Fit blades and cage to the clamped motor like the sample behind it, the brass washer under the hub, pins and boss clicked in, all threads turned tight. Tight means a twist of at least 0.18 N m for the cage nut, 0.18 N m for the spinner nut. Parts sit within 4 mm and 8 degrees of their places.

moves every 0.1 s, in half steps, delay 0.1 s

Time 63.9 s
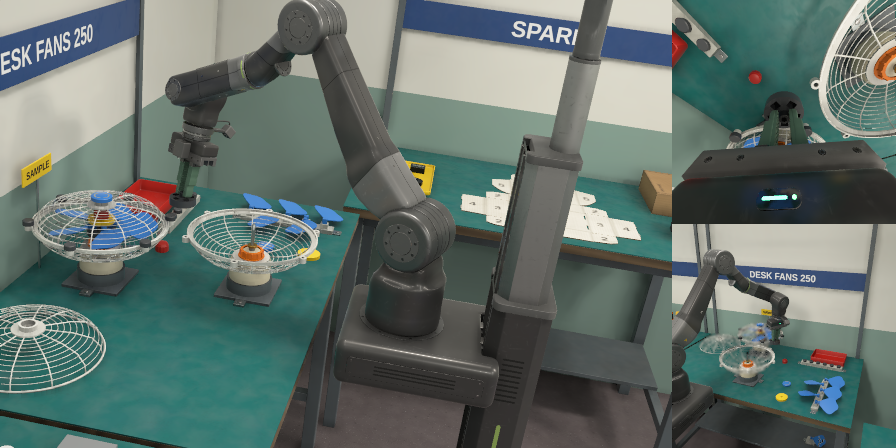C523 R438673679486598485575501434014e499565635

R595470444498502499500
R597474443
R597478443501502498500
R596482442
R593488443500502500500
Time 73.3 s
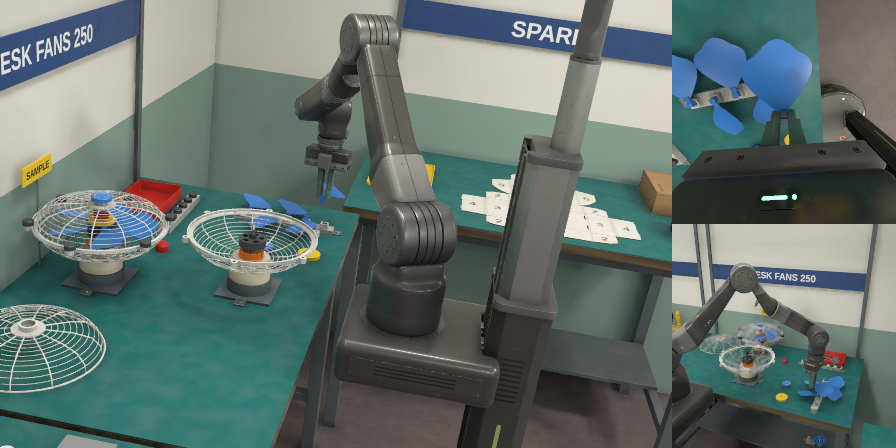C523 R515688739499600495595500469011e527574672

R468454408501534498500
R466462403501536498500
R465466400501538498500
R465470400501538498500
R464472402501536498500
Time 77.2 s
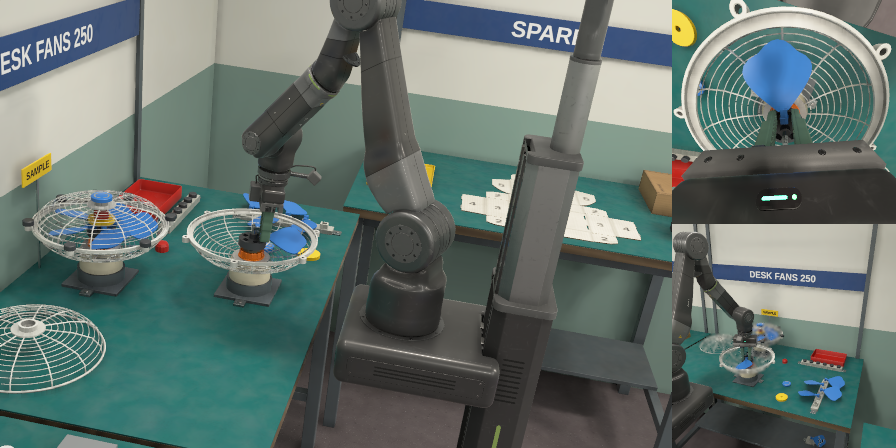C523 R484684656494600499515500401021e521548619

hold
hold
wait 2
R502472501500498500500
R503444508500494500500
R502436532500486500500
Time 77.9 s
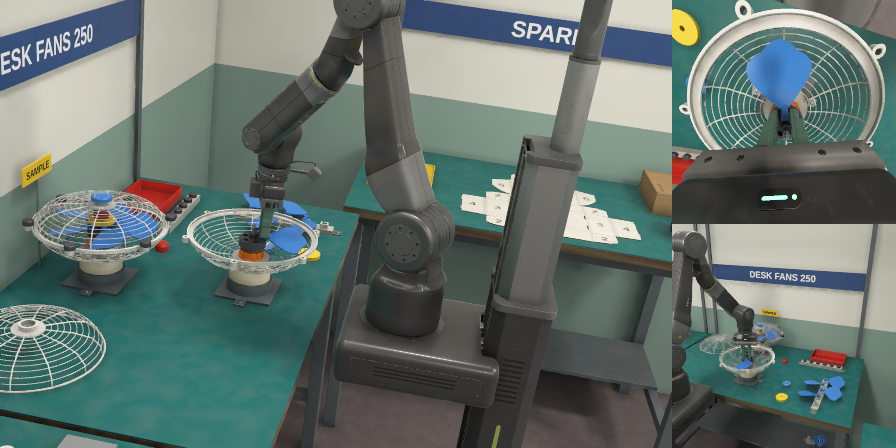C523 R484680656494600499516500401017e523547618

R498446557500478500500
R490470582500472500500
R488496597501466498505
R485518602501464498500
R484526599501464498500
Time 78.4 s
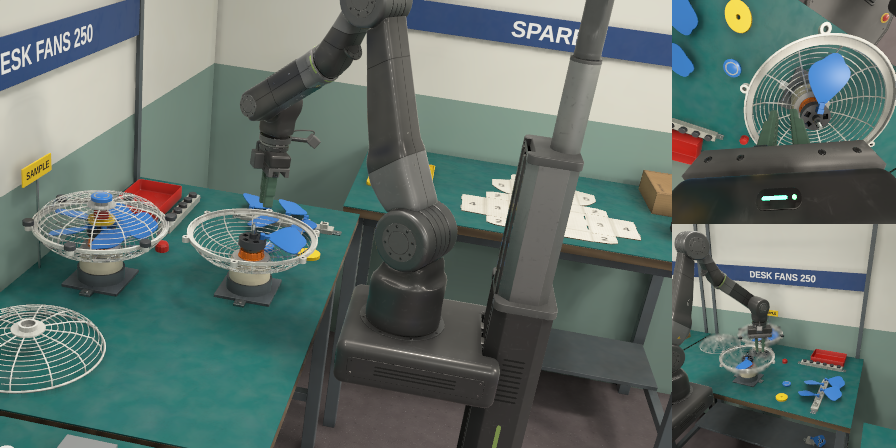C523 R482672676495600498540500408017e525548623

R485530598502464501500
R485532598502466501500
R487532598502466501500
R485530598501464498500
R486530596501464498500
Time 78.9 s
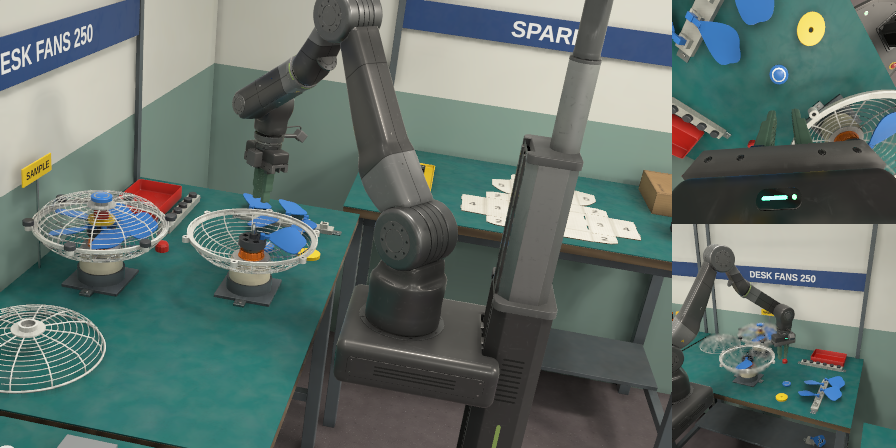C523 R478681703496600496568500426022e515559643

R486532596502466501500
R488530597501466503500
R487530598502464501500
R485530598500464500500
R486530596500466500500
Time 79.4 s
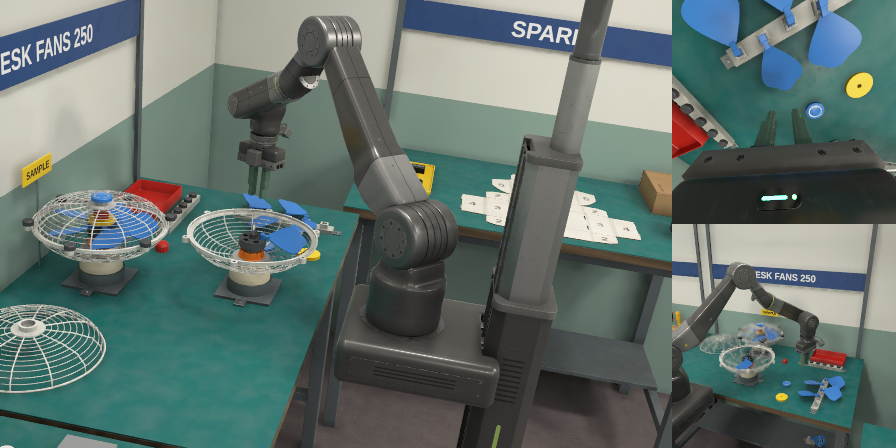C523 R473690730498600495588500453022e508576662

R486530596502466501500
R485530593501466503500
R488524579499472502500
R493518559500478500500
R497508530502488501500
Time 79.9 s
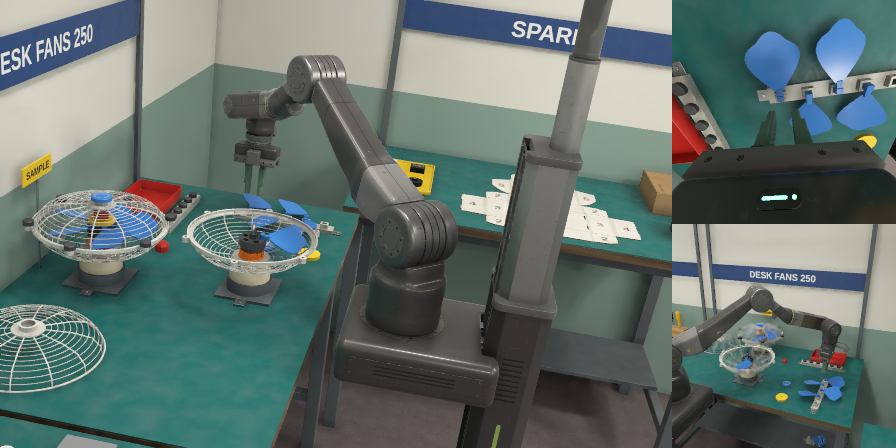C523 R469698755499600493598500480022e503599679

hold
hold
hold
R501524498
R502550496
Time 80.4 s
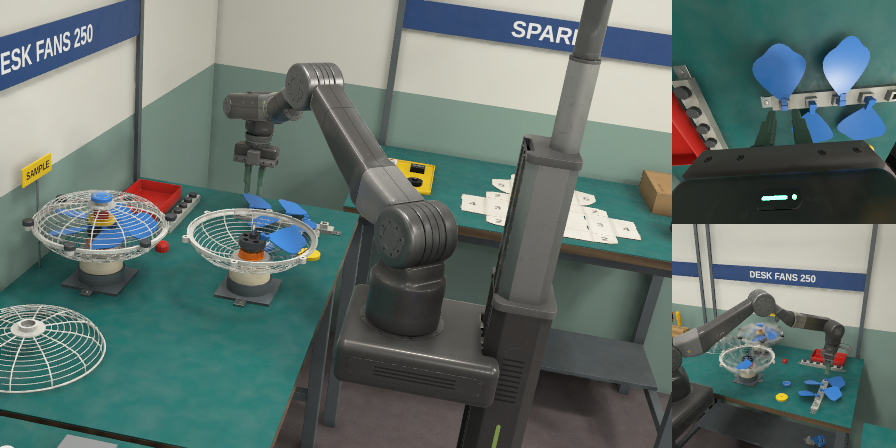C523 R469699757499600494599500484022e503604681

R500554496
R500536496
R503518495
hold
R501498498
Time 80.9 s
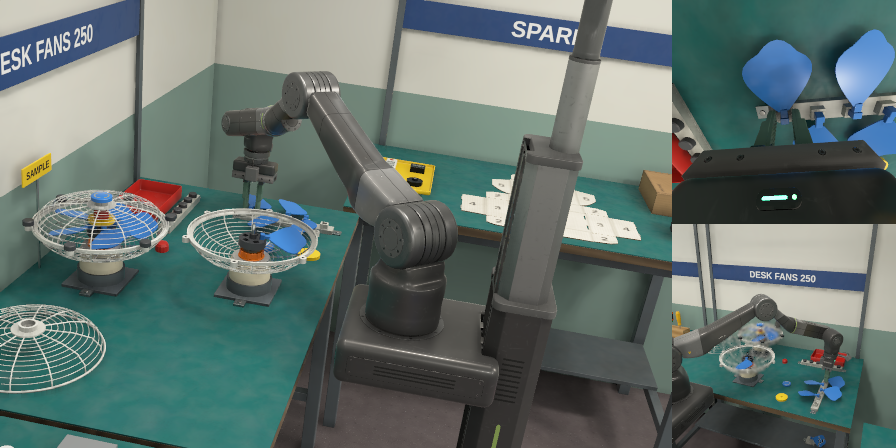C523 R469710756499600494599500484022e501609683

R501498498500500500478
hold
hold
hold
hold
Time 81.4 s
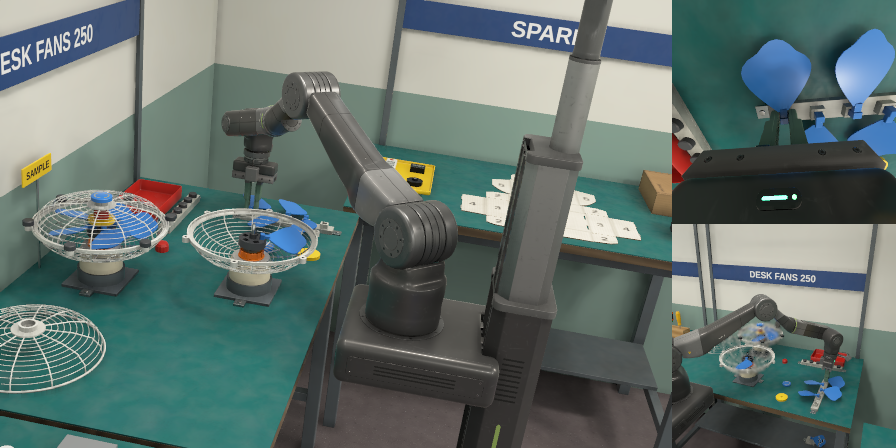C523 R469710756499600494599500484011e501609683

hold
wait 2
R502474501
R503448499
R504420484
R506412465502500501500
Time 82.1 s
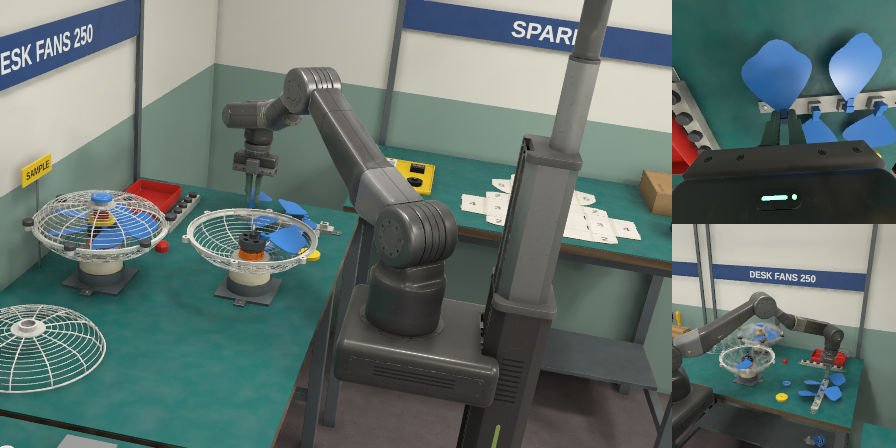C523 R469703756499600494599500484011e502607682

R508414444503500499500
R509426424
R510440409
R512452403500500500500
R511460401
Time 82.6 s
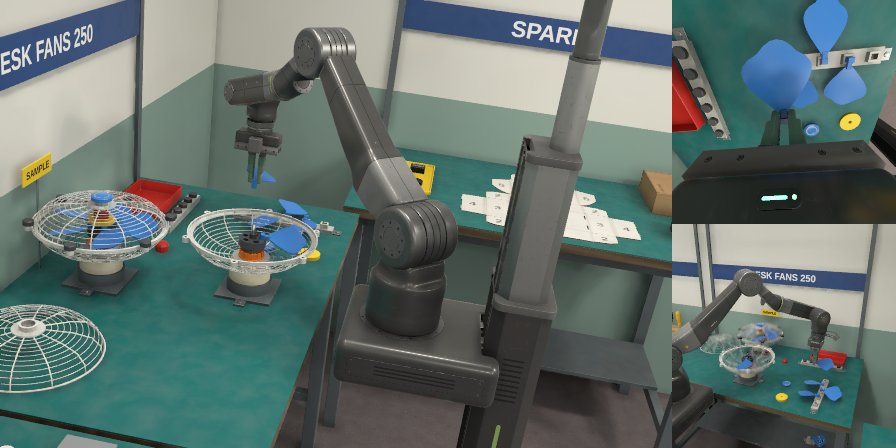C523 R471683738499600495599500483011e506583668

R510464398503500499500
R510470398
R511472396
R511476396500500500500
R511480396
